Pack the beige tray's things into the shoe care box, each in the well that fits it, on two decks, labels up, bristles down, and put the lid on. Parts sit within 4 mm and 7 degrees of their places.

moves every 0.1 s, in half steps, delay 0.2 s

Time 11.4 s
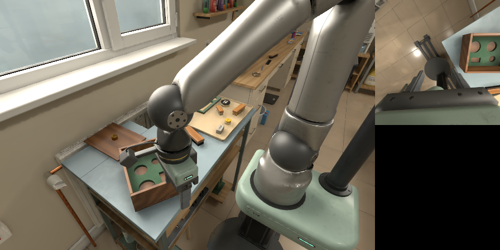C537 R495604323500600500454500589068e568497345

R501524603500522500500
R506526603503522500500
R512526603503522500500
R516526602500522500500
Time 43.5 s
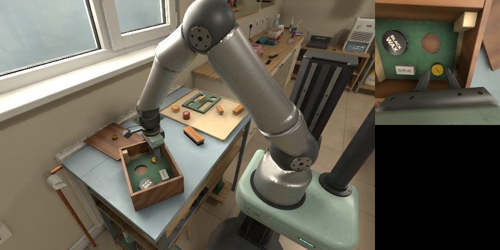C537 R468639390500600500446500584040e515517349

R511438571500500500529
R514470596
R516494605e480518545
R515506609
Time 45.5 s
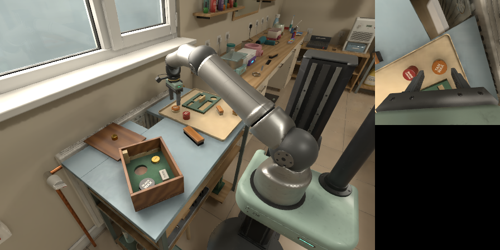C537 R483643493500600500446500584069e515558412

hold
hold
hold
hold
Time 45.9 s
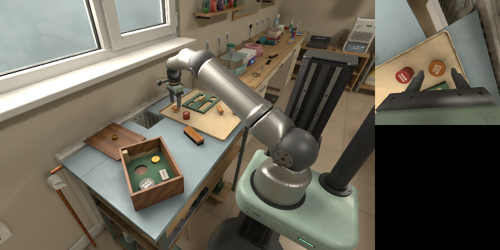C537 R483646493500600500446500584069e515559413

R499518499
R500534497
R500534497
R501522499
R500512500
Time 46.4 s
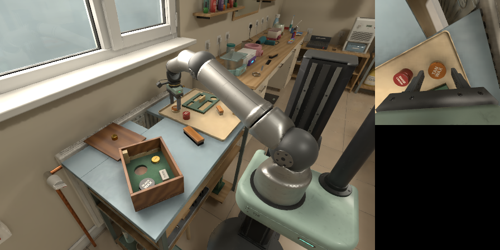C537 R483650493500600500446500584069e514562413

R500504500
hold
R500500500500500500471
hold
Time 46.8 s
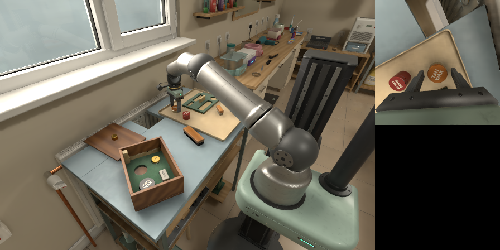C537 R483653493500600500446500584069e514562414

hold
hold
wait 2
R497478491
R494456480500498500500
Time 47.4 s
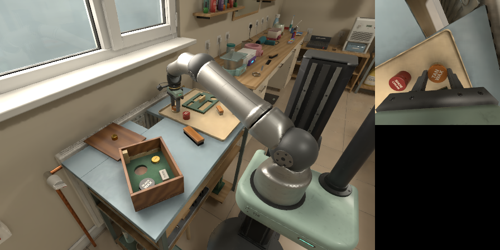C537 R483653493500600500446500584048e514562414

R489446452500496500500
R482448425499494499500
R475454407499492499500
R477468399500494500500
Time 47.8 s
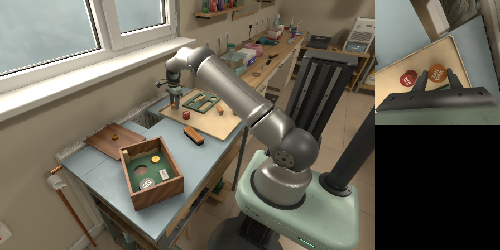C537 R480642482500600500444500583048e513549405

R477476397500494500500e488436422
R475476395499492499500
R472478395499494499500
R474478397499494499500
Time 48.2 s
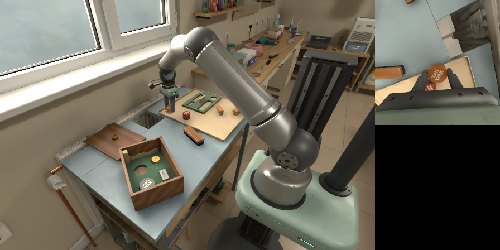C537 R476636462500600500440499580048e510534388

R474478397499492499500
R474480397500494500500
R474480397500494500500
R474478394499492499500
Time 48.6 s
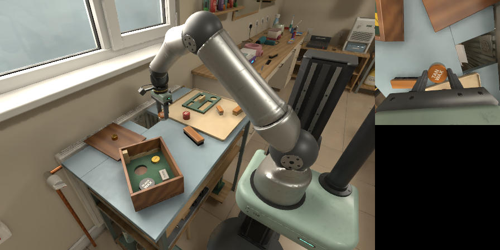C537 R470632439500600500436500577048e512524373

R474478397499494499500
R474478397500494500500
R474478397500492500500e517476441
R475480395500492500500e516480442
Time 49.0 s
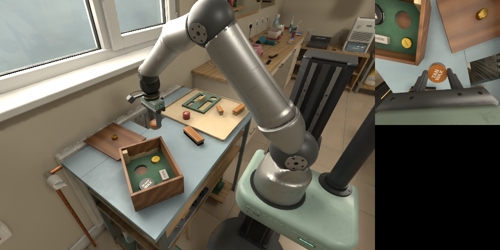C537 R464627416500600500433500574048e516517359

R475482395499494499500
R475486398499494499500
R477502402499494501500
R476518414499494501500
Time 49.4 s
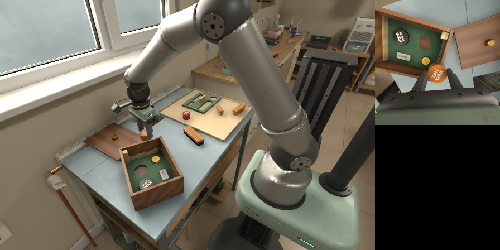C537 R457623390500600500428500570048e519513348

R486530446
R494534480
R500522500500500500500
hold
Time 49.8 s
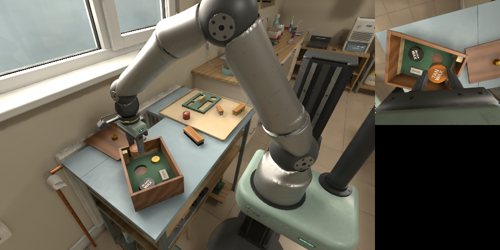C537 R454627377500600500426500568048e517514343

R500500500
hold
hold
R499524499496500504500
R499550499493500507500
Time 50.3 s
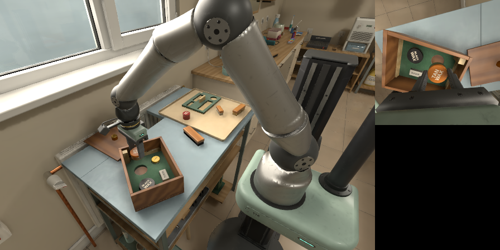C537 R454629377500600500426500568048e517515343

R499566501493500507500
R499566499494500506500
R499554499496500504500
R500538500
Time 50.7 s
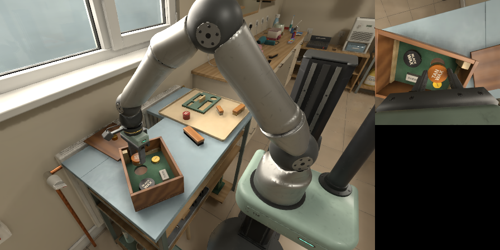C537 R454642377496600495426500567048e511519348

R503522503
R503512503
R503508503
R501510501501500499500
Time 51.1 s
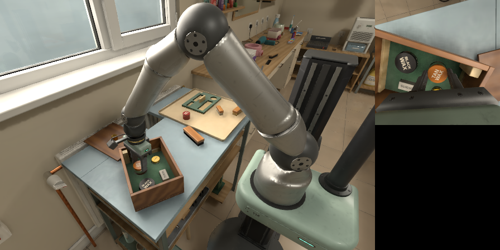C537 R454648378495600494426500568048e508522350

R500514500506500494500
R497516497513500490500
R497510497
R500504500503500497500
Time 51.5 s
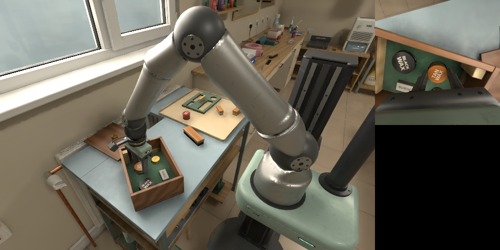C537 R454651378497600497426500568048e505524347

hold
hold
R499500499500500500510
R500500500500500500506
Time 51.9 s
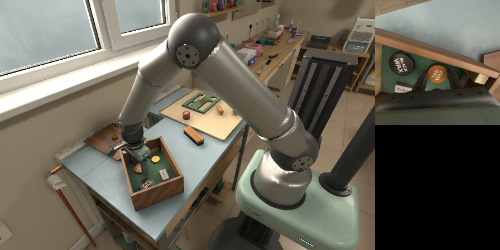C537 R454652378500600500426500567048e505525346

hold
hold
hold
hold
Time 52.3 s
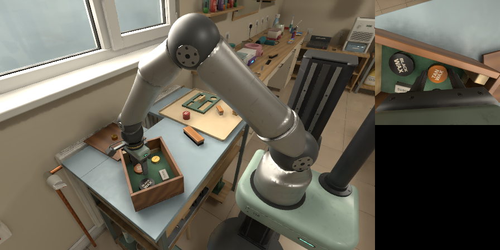C537 R454652378500600500426500567054e505525346

R500476500
R500450500
R501424501e538466485
R504410510e547460488
R520418537e545464509
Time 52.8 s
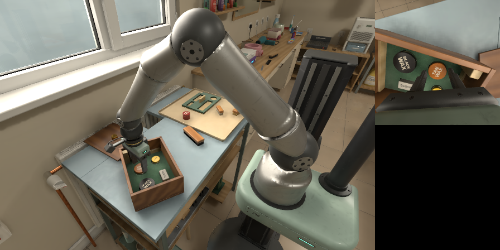C537 R454644378500600500426500568054e510520344

R535442569499498499476e537472526
R545468588
R548488594500498500500
R549500598500498500500
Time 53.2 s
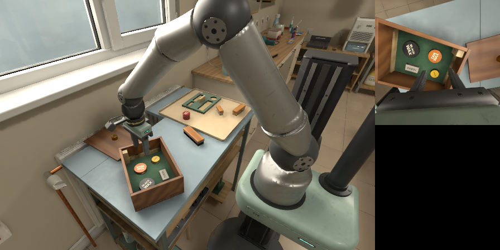C537 R459628388500600500426500567034e518514349

R546502598500496500500
R548504596
R548504596501498499500
R549504598501498499500
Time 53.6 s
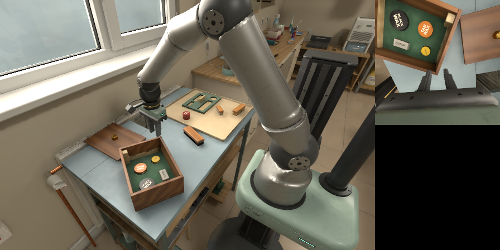C537 R470628410500600499424500565030e520514360

R549504598
R549504598500498500500
R548504596500496500500
R548504596
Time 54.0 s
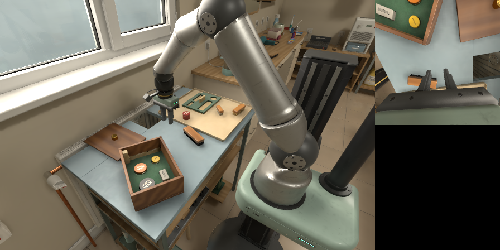C537 R482629434500600500423501564030e520517372

R548504596501498501500e501526555
R549504598
R549504598500498500500
R548504596500498500500
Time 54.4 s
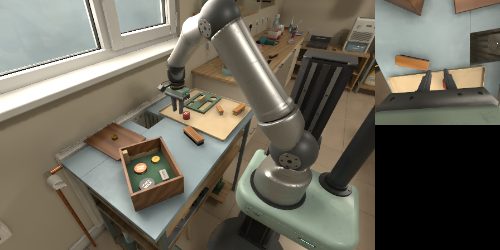C537 R493630456500600500422500562030e521523385

R548504596500498500500
R549504598503496500500
R549504598
R548504596500498500500
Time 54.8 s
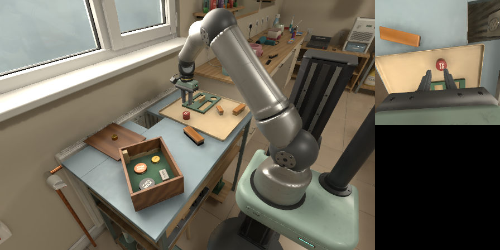C537 R503630475500600499421501561030e524531400

R548506596
R549508598501498501500
R548510596501498501500
R545522591500498500500
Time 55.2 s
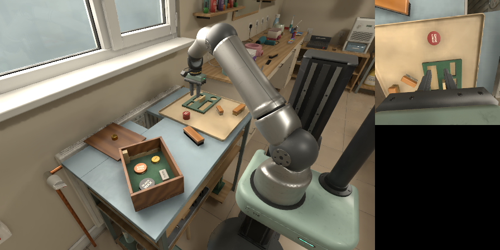C537 R515632500500600500419500559030e531544415

R538536578
R524540547503498500500
R508536517
R499520501
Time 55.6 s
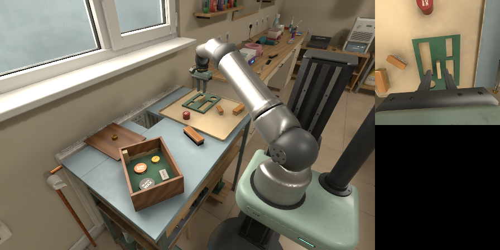C537 R523637515500600499419501558030e538563428

R500508500
R500500500
hold
hold
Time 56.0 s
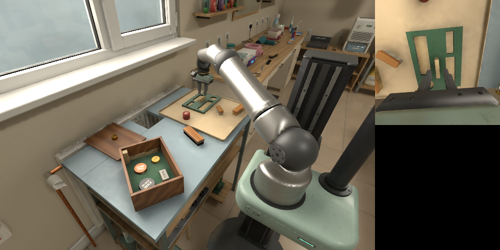C537 R523641516500600500418500558030e538564429

R500514500
R500530500
R500540500
R500540500
R500530500
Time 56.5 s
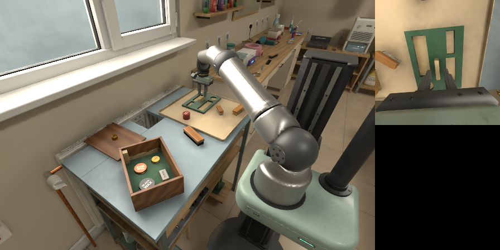C537 R523646516500600500418500558030e538566429

R500518500
R500508500
hold
R500500500
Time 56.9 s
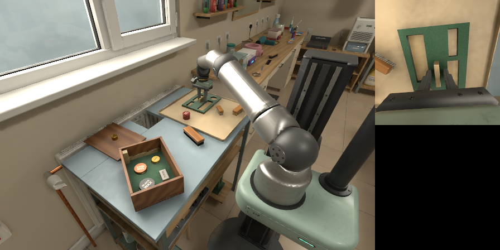C537 R523651516500600500418500558030e538568430

R500500500500500500470
hold
hold
hold
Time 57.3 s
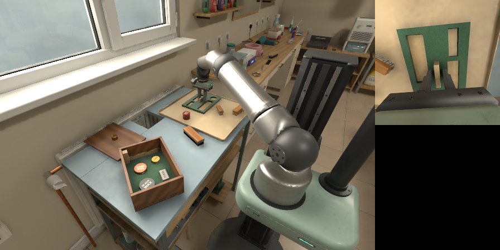C537 R523652516500600500418500558011e538568430

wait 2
R500478500500498500500e496494499
R500456497500496500500e494478491
R490436479500488500500
R482428456500482500500
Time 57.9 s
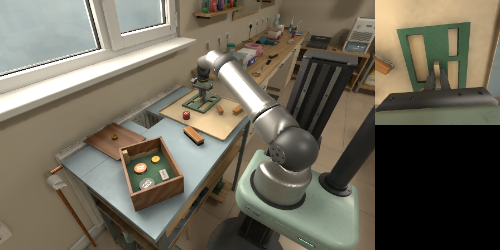C537 R523647516500600500418500557011e537566429

R472438435500480500500
R467458418499480499500
R462474408499480499500
R461480406499480501500
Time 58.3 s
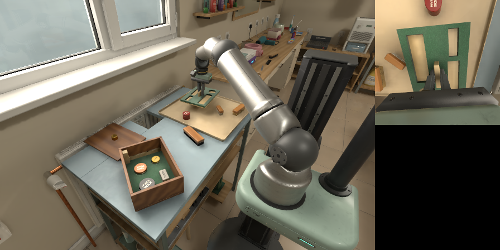C537 R519635505500600501411500546011e532546417

R462484405499480501500
R462486405499480499500e483442435
R462486405499480499500e483448435
R461486406500480500500
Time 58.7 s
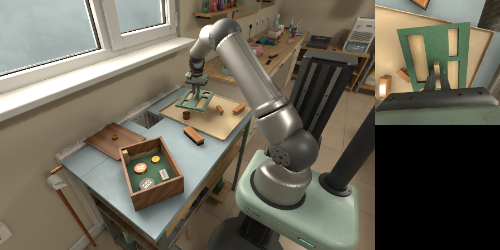C537 R509631481500600500404500529011e529531403

R462486408500480500500
R461486406499480499500
R461486404499480499500
R462486405499480501500
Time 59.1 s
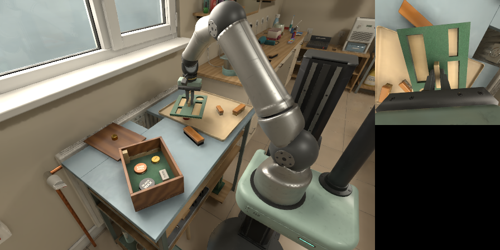C537 R500628460500600501401500514011e528520389

R462486408499480501500
R461486406499480499500
R462486405499480499500
R462488405500480500500
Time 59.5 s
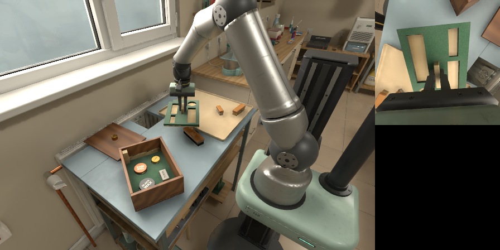C537 R493625442500600500400500500011e530513376

R461488406500480500500
R460486405500480500500
R461486406500480500500
R462486405497480500500
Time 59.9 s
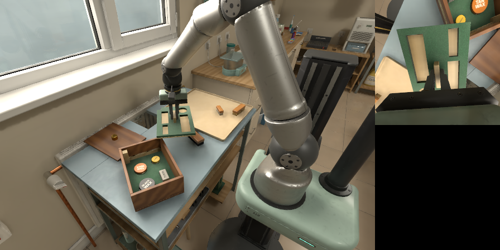C537 R483622418500600501401500483011e533508366

R462488408497480500500
R462492408500480500500
R464498409500480500500
R467508418500482500500
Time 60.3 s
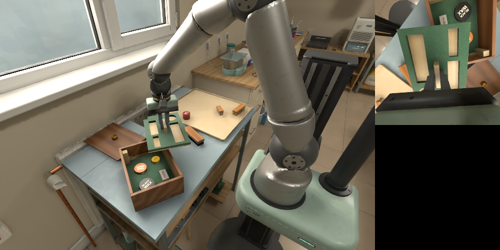C537 R476620400500600500405500470011e535506358

R479520450500488500500
R493528482500492500500
R499518499
hold
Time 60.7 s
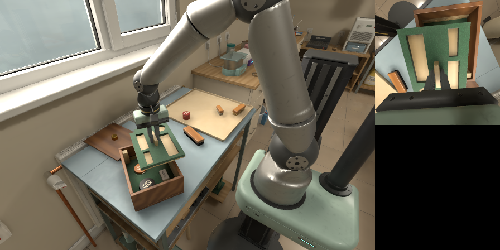C537 R470623385500600501409501459011e532507355

hold
R501500501
hold
hold
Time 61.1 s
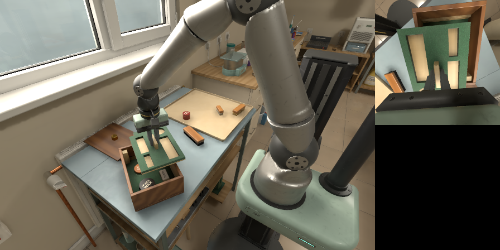C537 R470624385500600500409500458011e532507355

hold
R487504473501500501500
R476510448503500503500
R476514442504500501500
R480514455504500501500
